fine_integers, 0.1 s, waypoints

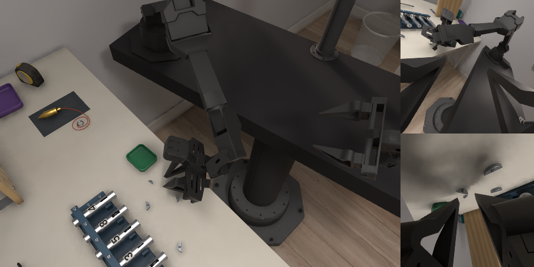R 451 -130 27, 42 -62 -66, 83 55 0, 26. L 252 128 220, 20 -93 -32, -90 -30 31, 66. Camera 684 141 726, -46 -34 -82, -58 81 0
45100,-12996,2714,11078,20659,-4990,2617,25196,12794,21971,17591,-9876,9690,6600

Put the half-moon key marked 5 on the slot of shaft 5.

44977,-12883,3788,9713,22124,-4794,2617,25207,12778,21983,17602,-9871,9672,6600
